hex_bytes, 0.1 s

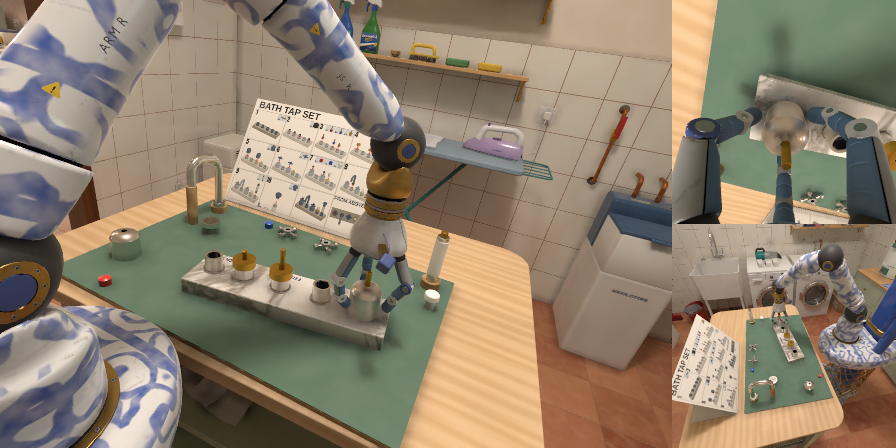R 98 365 496, 0 100 -1, -86 0 51, 59, tips 0 -37 146, 33 20 147, -33 19 147. Base. Camera 440, 6 44 90, 99 -13 0

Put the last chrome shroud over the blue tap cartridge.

800800800800800800905800800800800800800800800800800800800
